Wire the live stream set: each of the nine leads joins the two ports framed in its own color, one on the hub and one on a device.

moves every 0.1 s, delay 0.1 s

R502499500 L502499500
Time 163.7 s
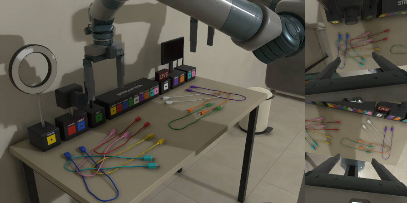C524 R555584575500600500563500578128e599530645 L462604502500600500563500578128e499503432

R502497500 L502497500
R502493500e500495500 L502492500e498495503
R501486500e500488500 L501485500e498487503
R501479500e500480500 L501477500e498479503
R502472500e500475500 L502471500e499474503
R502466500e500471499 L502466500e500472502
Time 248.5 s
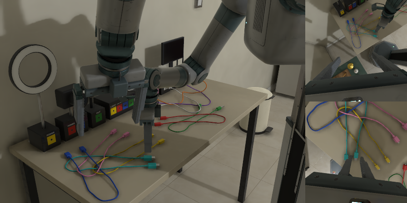C524 R498654490500600501505499600032e546602558 L475591417485594531590500544128e509476333

hold
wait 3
R501499501
R501499502
hold
R501499502
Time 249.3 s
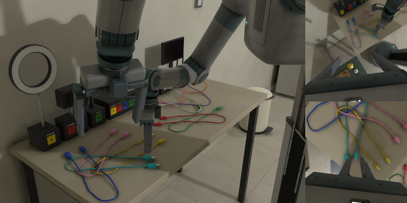C524 R498654490500600501505500600032e547602558 L475591417485594531590500544128e509476333

hold
hold
R500507500499499500500
R500515500499498500500
R500522500499497500500
R500523500
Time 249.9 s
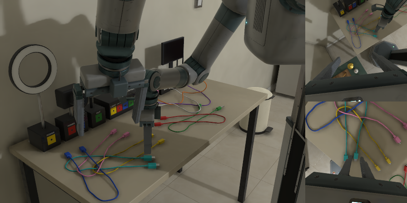C524 R498655491500600500504500600032e547602558 L475591417485594531590500544128e509476333

R500521500500498500500
R500516500
R501510500
R501506501
hold
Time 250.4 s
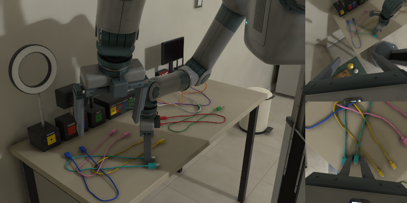C524 R497665490500600500501500600032e549603558 L475591417485594531590500544128e509476333

hold
hold
R501499500500500500468
hold
hold
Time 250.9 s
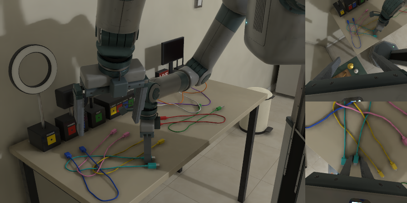C524 R497666490500600500501500600018e549603558 L475591417485594531590500544128e509476333

hold
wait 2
R500490503
R500481506500498500500
R498476517500492500500
R496477529500485500500
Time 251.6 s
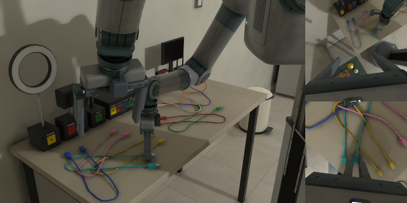C524 R497662491500600500500500600018e549603558 L475591417485594531590500544128e509476333

R493483542500476500500
R491489548500469500500
R488494550500465500500
R484497548500464500500
R478501547500464500500
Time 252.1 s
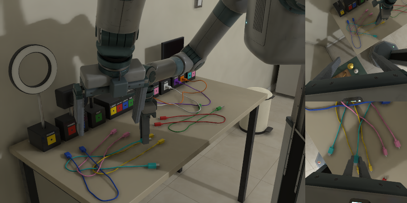C524 R494656509500600500462500593018e546593574 L475591418485594531590500544128e509476333

R475506544500465500500
R474511539500470500500
R477517531500477501500
R485520521500486501500
R492520511
